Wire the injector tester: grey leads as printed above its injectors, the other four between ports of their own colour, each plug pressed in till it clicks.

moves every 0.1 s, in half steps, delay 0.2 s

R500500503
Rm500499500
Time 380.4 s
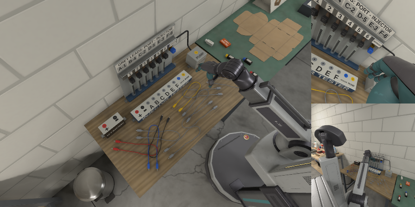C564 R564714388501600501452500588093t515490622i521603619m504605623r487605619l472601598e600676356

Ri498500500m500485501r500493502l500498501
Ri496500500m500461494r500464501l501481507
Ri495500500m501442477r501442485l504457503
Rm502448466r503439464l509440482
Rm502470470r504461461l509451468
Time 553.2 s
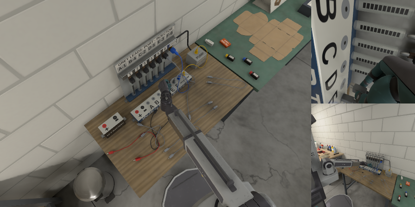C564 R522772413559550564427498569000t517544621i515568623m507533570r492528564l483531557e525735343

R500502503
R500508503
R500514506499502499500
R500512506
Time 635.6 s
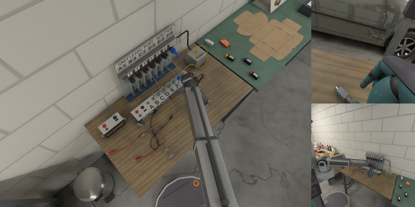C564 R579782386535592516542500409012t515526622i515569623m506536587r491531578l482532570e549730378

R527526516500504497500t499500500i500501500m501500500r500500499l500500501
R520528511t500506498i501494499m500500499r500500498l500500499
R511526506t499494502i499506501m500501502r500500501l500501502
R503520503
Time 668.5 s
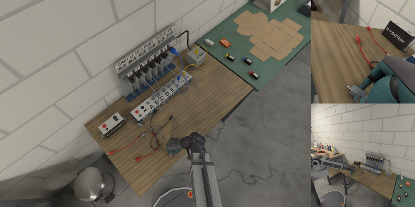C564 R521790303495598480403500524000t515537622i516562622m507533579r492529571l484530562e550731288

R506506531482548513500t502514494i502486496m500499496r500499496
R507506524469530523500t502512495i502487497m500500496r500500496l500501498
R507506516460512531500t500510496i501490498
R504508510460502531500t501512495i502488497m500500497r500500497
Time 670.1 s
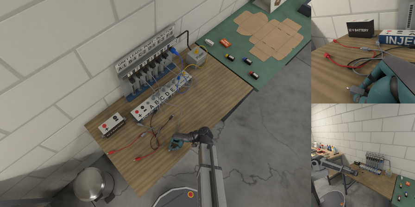C564 R522791311456572446423500564000t517538622i516563622m507532570r493529564l483531557e564746301

Rr500501500
Rt499496500i500502500r500500499
Rt499495500i500503500
R499502499501500499500t499495500
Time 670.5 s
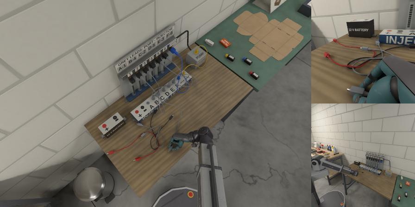C564 R522791311456572446423500563000t518537621i516565623m507532570r493529565l483531557e564746301

R497500497507498493500t499495501
R497498497513496490500t497495501m499504517r499502513l499502514
R497500497511498492500i499500500
hold
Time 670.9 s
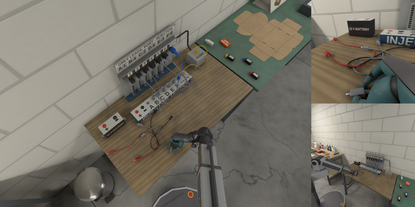C564 R522791311459575448422500563001t517533621i516567623m507532571r493529565l483531557e564745300

Rt498497501m500502504l500501504
Ri500499500
hold
Ri500499500
Ri500499500
R499502501501492499500t498499500i500501500
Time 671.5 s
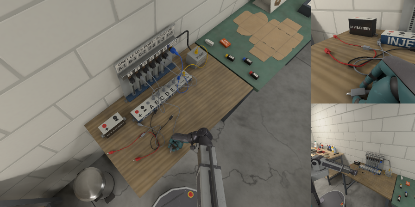C564 R522791310461578451422500562003t517533621i515566623m506536587r492531578l482532570e562743298

R499500501506482497500t500511496i502489498m500499498r500500497l501500498
R497500503508476494500t501521491i504477494m500498496r500499496l501499496
R497498503510476493500t502526487i505473490m500498496r500499496l502499496
R497498503507482496500t501515494i502484495m500498496r500499496l502499496
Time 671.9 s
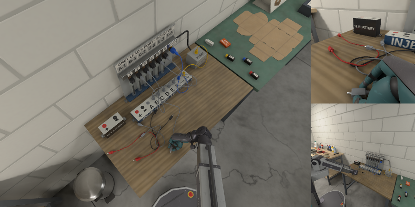C564 R522791310466580450417500556000t517537620i516563622m506536586r492531577l482532569e562742300

R499498501503490497500t500508498i501493498m501498496r500499496l502500496
R499500501t499504500i500497500m501499496r500499496l501499496
Rt499503500i500498500m500499496r500499496l501499496
Rt499502500m500499496r500499496l500500497
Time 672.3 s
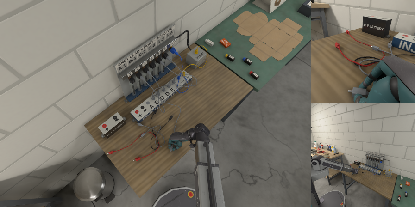C564 R522791311474583450411500546000t517538620i516562622m506533581r492530573l483531564e559740303

Rt500500499i500499500m500500497l500501499
Rr500501498l500501501
Rt500504499i500496499m500501500l500500503
R499500501m500501502r500501500
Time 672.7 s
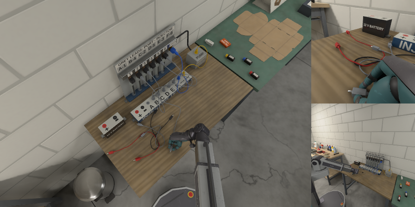C564 R522791311474583450411500546000t516537621i516563622m507532576r492529569l483531560e559740303

Rt500503500i500497499r499500501l500500503
Ri500498500m500501503r499500502l500501503
Rt500502500i500499500m500501503l500501503
Rt501505498i501495499m500500502
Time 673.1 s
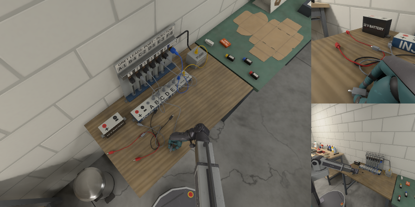C564 R522791311474583450411500546000t516537621i516563622m507534578r492530570l483531563e559740303

Rt501508497i501491498m500499498r500500497l501500499
Rt501509497i501491498m500499496r500499496l501500496
Ri501491498m500499496
Rm500499496r500499496l501500496
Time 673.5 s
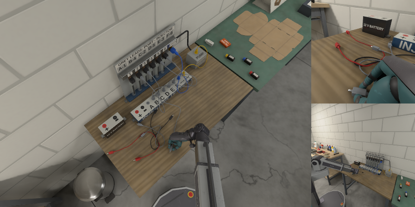C564 R522791311474583450411500546000t516538621i516563622m507534580r491530572l482531564e559740303

Rm500499496r500500496l501500497
Rm500499496r500500496
Rm500500496r500500496
R499496501
R499490501
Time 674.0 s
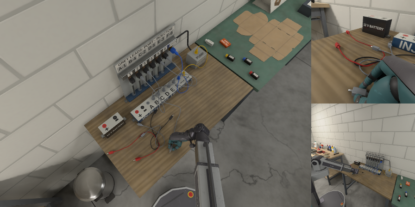C564 R522791311474583450411500546000t516538621i516563622m507532573r492529566l483531558e559740303

R499482501
R500474503
R501458504500502500500
R501442507500506497500
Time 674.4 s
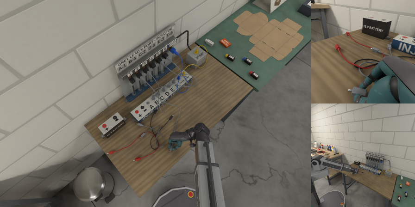C564 R522789311474583450411500546000t516538621i516563622m507533571r492529565l483531557e559738303

R497424523500514486500
R492414540497524475500
R486408554494536466500t502511496i502489498m500500499l501500500
R483406565494544460500t502513495i502487497
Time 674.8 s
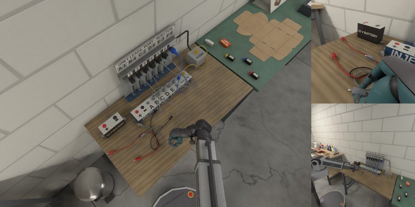C564 R522775314477585452415506553000t516538621i516563622m507533571r492529564l483531557e558727303

R482410575497550460500t502514494i502485496
R482416581503552463500t501516493i502483495
R483422585507554467500t502518492i503481495
R483426588510554470500t502519491i503480494
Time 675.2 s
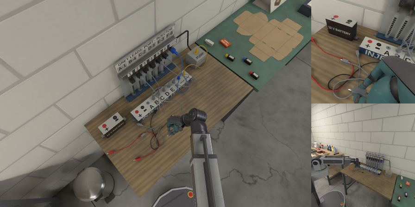C564 R519755328486589456442528576000t517538621i516562622m507533570r492529564l483531557e548704306

R483432593516556473500
R483438596521556479500i503481494
R486446599527556484500
R486452602531554489500
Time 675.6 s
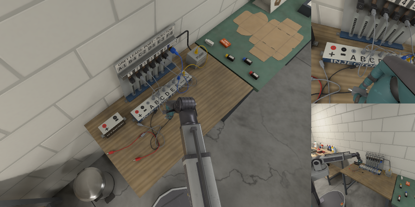C564 R516740348490595469482529594000t518539621i516562622m507533570r492529564l483531557e535687312

R486462605535552496500
R489472607538552501500
R491484607541550507500
R490496609541548510500
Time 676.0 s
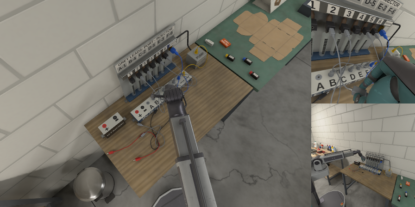C564 R513730370488599496521507597000t518539621i516562622m507533570r492529564l483531557e523680319

R491512610542546514500
R490524612542546517500
R487538603540542517500
R483544593534536514500
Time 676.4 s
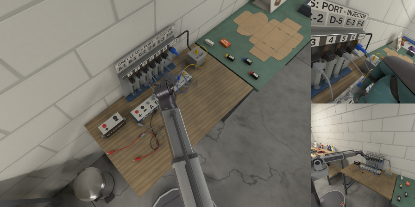C564 R511729391484596525550486586000t518539621i516562622m507533570r492529564l483531557e515686329

R480542576521524510500
R479536561510514504500t500518492
R482526544
R484516530t499512495i502486497
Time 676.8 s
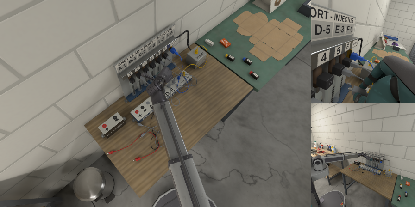C564 R507737412484585550572475565000t518539621i516562622m507533570r492529564l483531557e506699342

R492508514t498507497i501492498
hold
Rt499508497
Rt500509497
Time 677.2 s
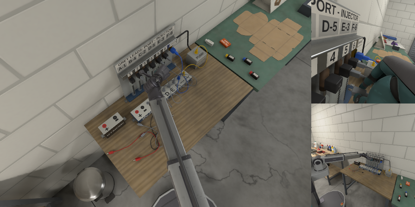C564 R504740418485584551573474564000t517538621i516562622m507533570r492529564l483531557e502703348

hold
hold
hold
hold
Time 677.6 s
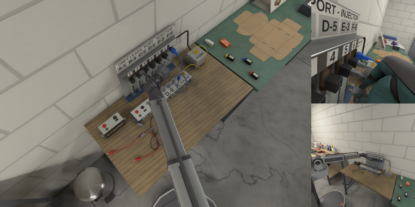C564 R504740417485584551573474564000t517538621i516562622m507533570r492529564l483531557e502703348

hold
hold
R496500504503506503500
R490498507507512504500
R484500510508516506500
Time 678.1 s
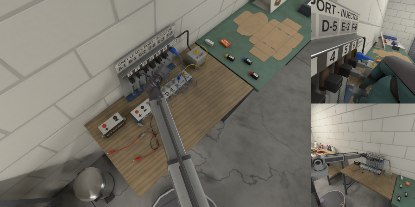C564 R504740417485584552573474563000t517538621i516562622m507533570r492529564l483531557e502703348

R486500511507514507500
R490502510504508504500
R494500506
R496500504
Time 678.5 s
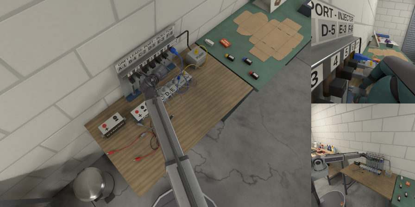C564 R501739420487581557580475554000t517538621i516562622m507533570r492529564l483531557e497704350

R496500507
R494502508
R492502508
R494502506
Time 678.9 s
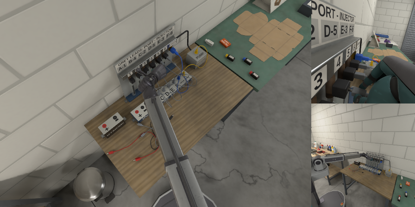C564 R501739421487581558580474554000t517538621i516562622m507533570r492529564l483531557e495705351

Rt501512495i501491498
R497502503t503514494i502489497
Rt503516493i502486496
Rt503517493i503483496
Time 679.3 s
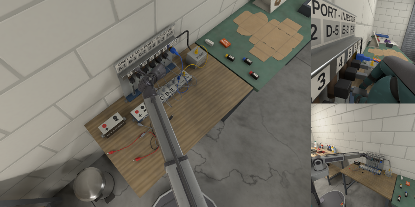C564 R500740421487581558580474554000t516538621i516562622m507533570r492529564l483531557e495705352

R497502503500502500500t504525487i505472490m500500501l501500501
R493502504t506531482i507465485
R490502507t506532481i507465484
R489504508499500499500t506532481i507464484m500500499
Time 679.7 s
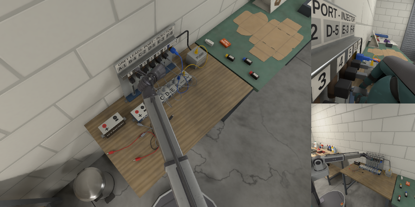C564 R500740421487581558581474553000t516540620i516563622m507533570r492529564l483531557e494705352

R487504510m500500499
R486504511
R486504511500500500500
R484504513
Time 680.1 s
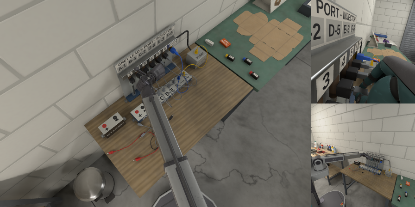C564 R499740422488581558581474553000t515541620i516563622m507533570r492529564l483531557e493705353

hold
hold
hold
R492508508
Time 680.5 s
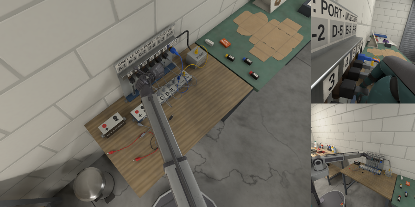C564 R498740423489581558581474552000t514542620i515564622m507533570r492529564l483531557e491705354

hold
R490504507
R489502508t509529482i507463484
hold
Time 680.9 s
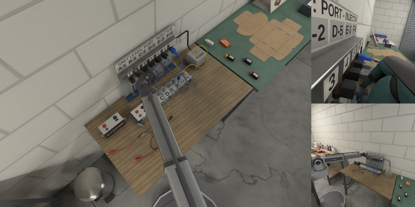C564 R498740423489581558581474552000t514542620i515564622m507533570r492529564l483531557e491705355

R489506508
R489506508
hold
Rt511529482
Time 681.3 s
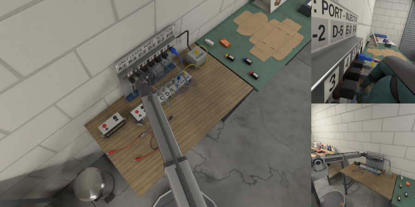C564 R498740423489581558581474552000t513542619i515564622m507533570r492529564l483531557e491705355

hold
Rt509523488i505471490
R499502504t503508497i501490498r500500499l500500501
R506500500t500499500i500501500r500500499l500500499
R506500500r499500500l501500500
R504498501t500500499r499500500l501500500
R504494501t500500499i500501500r500500501
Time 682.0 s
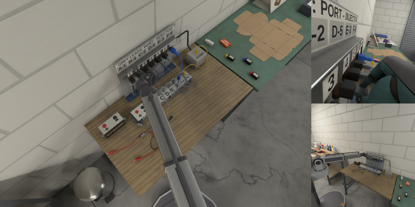C564 R498740423488581558581474553000t514541620i515565623m507533570r492529564l483531557e492705354

R504490501t500498499i500503500r501500500
R503482497t501491500i500506500m500500504r500500503l500500502
R500474492t502488501m500501506r499501506l500500509
R499462484t502488502i500502500m499502511l499500507
